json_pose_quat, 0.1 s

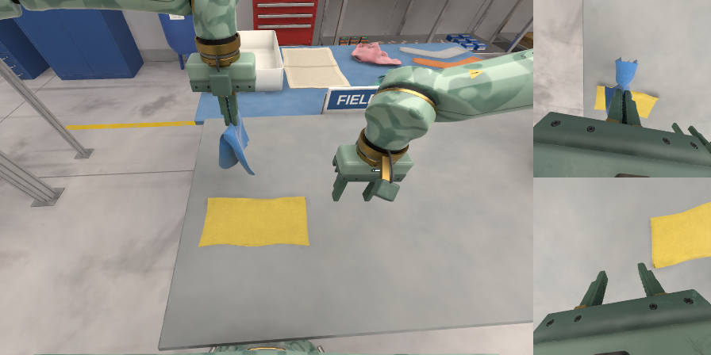R 405 -178 104, 0 0 -100, 0 100 0, 54. L 533 74 199, 1 -1 -100, 0 -100 1, 3. Base. Head 0 52. Camera 162 -1 467, 62 0 -78, 0 -100 0
{"right": {"position": [0.405, -0.178, 0.104], "rotation": [0.001, 0.000, 1.000, 0.002], "gripper": 0.054}, "left": {"position": [0.533, 0.074, 0.199], "rotation": [0.004, 1.000, 0.002, 0.003], "gripper": 0.003}, "base": [0.000, 0.000, 0.000], "head": [0.000, 0.900]}

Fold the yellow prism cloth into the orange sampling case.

{"right": {"position": [0.402, -0.147, 0.102], "rotation": [0.001, -0.001, 1.000, 0.002]}, "left": {"position": [0.525, 0.107, 0.212], "rotation": [0.004, 1.000, 0.002, 0.002], "gripper": 0.005}}
